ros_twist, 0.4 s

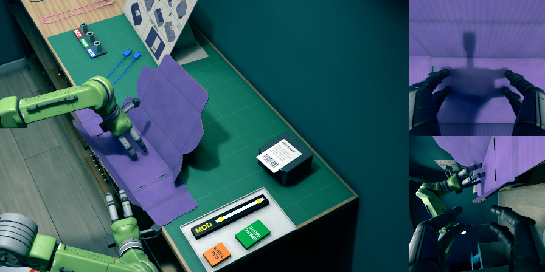R 425 -172 860, 19 98 -10, -2 -10 -100, 50, tips 18 -33 146, 18 33 147, -18 33 147, -18 -32 147. L 565 56 823, 31 2 -95, 5 -100 0, 101, tips 18 58 147, 18 -58 147, -18 -58 147, -18 59 147. Base. Camera 205 -1008 2033, 35 58 -73, 86 -51 0

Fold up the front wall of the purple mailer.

right_twist: {linear: {x: 0.019, y: 0.003, z: 0.005}, angular: {x: 0.00, y: 0.00, z: 0.01}}
right_gripper: {position: 0.051}
right_thumb: {thumb_x: 0.000, thumb_y: 0.000, thumb_z: 0.000}
right_index: {index_x: 0.000, index_y: 0.000, index_z: 0.000}
right_middle: {middle_x: 0.000, middle_y: 0.000, middle_z: 0.000}
right_ring: {ring_x: 0.000, ring_y: 0.000, ring_z: 0.000}
left_twist: {linear: {x: 0.001, y: -0.001, z: 0.000}, angular: {x: 0.00, y: 0.00, z: 0.00}}
left_gripper: {position: 0.101}
left_thumb: {thumb_x: 0.000, thumb_y: 0.000, thumb_z: 0.000}
left_index: {index_x: 0.000, index_y: 0.000, index_z: 0.000}
left_middle: {middle_x: 0.000, middle_y: 0.000, middle_z: 0.000}
left_ring: {ring_x: 0.000, ring_y: 0.000, ring_z: 0.000}
cmd_vel: {linear: {x: 0.000, y: 0.000}, angular: {z: 0.000}}
